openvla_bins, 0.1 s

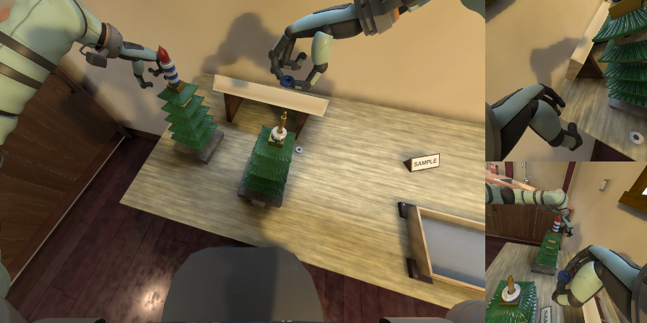R 71 -130 272, -29 68 68, -70 -63 33, 11, tips 15 22 91, 15 54 92, 5 37 56. L -237 -223 462, 4 50 86, -75 59 -31, 22, tips 14 -16 90, 14 -63 92, 6 -37 63. Base. Head 0 46. Camera 453, 0 -46 -89

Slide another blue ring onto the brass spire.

125 138 115 129 129 129 0 128 129 127 128 128 128 128 128 128 128 144 134 122 134 130 68 128 128 128 128 128 128 128 128 128 128 128 128 128 128
